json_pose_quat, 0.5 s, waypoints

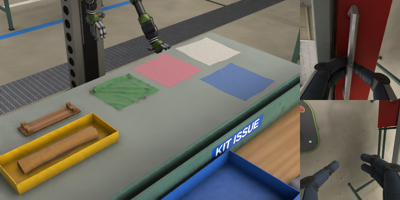R 253 -141 841, 50 1 -87, 87 1 50, 44, tips 0 -31 146, 12 30 147, -12 30 146. L 565 149 735, 98 -1 -21, -21 0 -98, 0, tips 0 4 143, 12 -1 144, -12 -1 144. Base. Camera 1912 -1352 1724, -60 59 -54, 69 72 2
{"right": {"position": [0.253, -0.141, 0.841], "rotation": [0.182, 0.679, 0.688, 0.184], "gripper": 0.044, "thumb": [0.000, -0.031, 0.146], "index": [0.012, 0.030, 0.147], "middle": [-0.012, 0.030, 0.146]}, "left": {"position": [0.565, 0.149, 0.735], "rotation": [0.441, -0.546, 0.554, -0.447], "gripper": 0.000, "thumb": [0.000, 0.004, 0.143], "index": [0.012, -0.001, 0.144], "middle": [-0.012, -0.001, 0.144]}, "base": [0.000, 0.000, 0.000]}

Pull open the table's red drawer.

{"right": {"position": [0.252, -0.141, 0.841], "rotation": [0.182, 0.678, 0.688, 0.185], "thumb": [0.000, -0.032, 0.146]}, "left": {"position": [0.550, 0.150, 0.737], "rotation": [0.438, -0.548, 0.558, -0.443], "thumb": [0.000, -0.020, 0.126], "index": [0.012, 0.016, 0.134], "middle": [-0.012, 0.017, 0.133]}}
